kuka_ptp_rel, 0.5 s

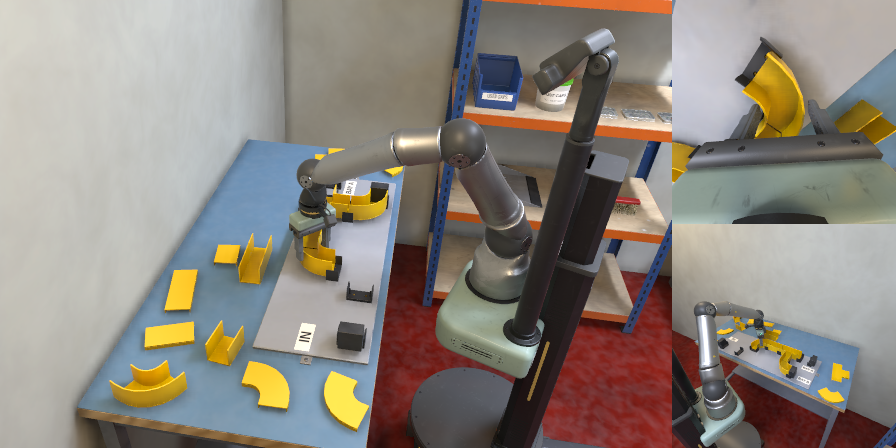R joints -69 32 -53 103 29 60 30, 471 239 62, -1 0 -100, 42 91 0, 68. Torso joints 398. Base. Camera -139 1255 980, 39 -72 -58, -87 -49 3

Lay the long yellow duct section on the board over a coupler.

PTP_REL {A1 1.64, A2 1.58, A3 -1.90, A4 -10.36, A5 -0.06, A6 8.89, A7 10.31}
